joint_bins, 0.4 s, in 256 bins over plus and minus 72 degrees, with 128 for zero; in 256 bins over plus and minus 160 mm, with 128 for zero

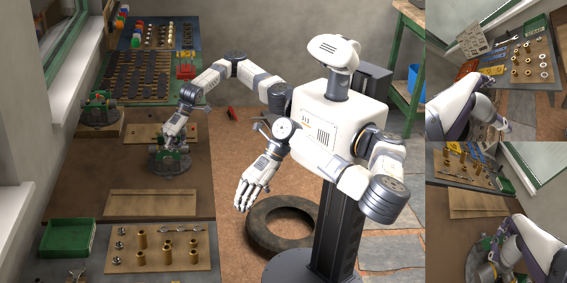R joints 79 103 -79 126 83 -52 16, 415 -421 111, 0 1 -100, 98 18 0, 8, tips 18 31 107, 18 62 108, 6 45 63, -10 43 56, -22 41 51. L joints 102 35 -80 123 70 -97 85, 476 73 220, 0 0 -100, -100 0 0, 96, tips 15 12 123, 21 -106 124, 4 -106 125, -13 -107 122, -28 -104 102. Torso joints 600. Base. Camera 1245 862 1085, -53 -67 -52, -79 61 1

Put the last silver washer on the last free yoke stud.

127 128 127 128 127 129 128 0 128 128 128 128 128 128 128 128 128 128 128 128 128 128 128 128 128 128 128 128 128 128 255 128 128 128 128 128 128 128 128 128 128 128 128 128 128 128 128 128 128 128
